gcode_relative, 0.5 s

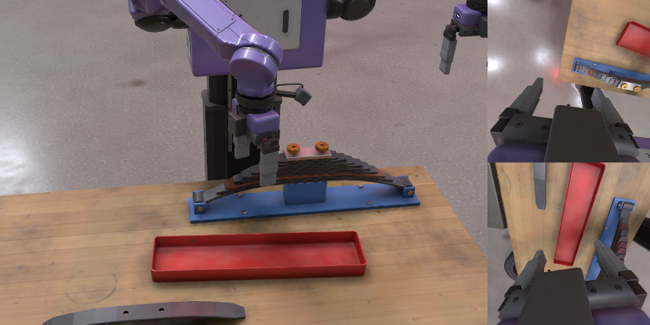R 578 -106 263, 0 0 -100, -96 -27 0, 94. L 453 367 372, -2 0 -100, -2 -100 0, 94. Base. Camera 1518 -311 894, -82 16 -55, 19 98 0

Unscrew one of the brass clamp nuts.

T2 G91 G1 X-40.3 Y-57.0 Z-94.9 A-5.9 B17.0 C-23.2 S94.0
